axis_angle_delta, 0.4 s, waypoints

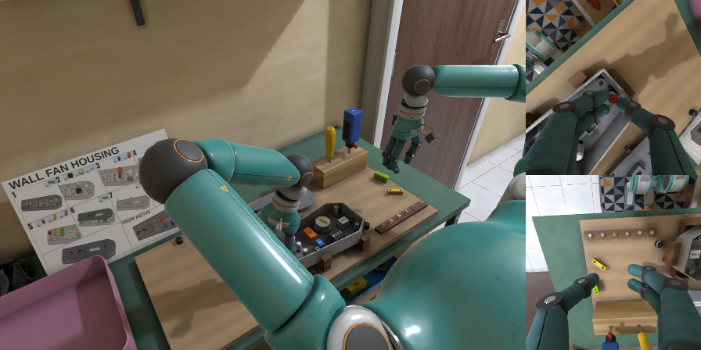R 415 -292 173, 0 1 -100, 0 100 1, 39, tips 0 -29 145, 12 28 147, -12 28 147. L 416 147 94, 4 34 -94, 70 66 27, 8, tips 0 13 146, 12 -13 147, -12 -12 146. Base. Camera -51 397 736, 70 -38 -60, -53 -85 -7

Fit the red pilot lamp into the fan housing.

right position: 0.0 0.0 0.0; gripper: 3.9; thumb: 0.0 0.1 0.0; index: 0.0 -0.1 0.0; middle: 0.0 0.0 0.0
left position: 0.0 0.0 -0.8; gripper: 0.6; thumb: 0.0 -0.2 -0.1; index: 0.0 0.2 -0.1; middle: 0.0 0.0 0.0
base: 0.0 0.0 0.0
